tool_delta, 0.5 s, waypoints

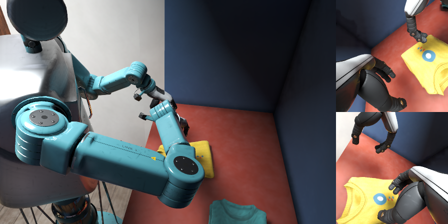R 36 729 729, -3 100 -4, 59 5 81, 51, tips 15 14 124, 21 80 125, 4 80 126. L -17 729 878, -5 100 -1, -99 -5 -14, 52, tips 15 -13 124, 21 -80 125, 4 -80 126. Base. Camera 886, 1 63 78, 100 -1 0

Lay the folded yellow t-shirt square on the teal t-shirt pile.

R494489540491500475501t500501500i500499500m500500500 L523481539496505437499t500500500i500501500m500500500 B500500500
